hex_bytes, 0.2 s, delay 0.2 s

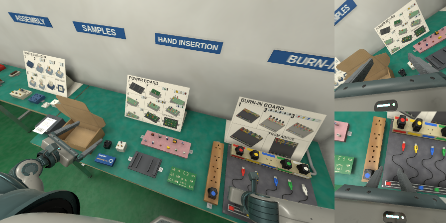R 311 744 175, 14 91 40, 95 -1 -32, 52. L -375 600 392, 32 42 85, 80 37 -48, 128. Base. Camera 839, 0 75 66, 100 0 0

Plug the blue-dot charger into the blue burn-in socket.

75F6CD7AA80481D8049717FC7FC800800800800000800800800
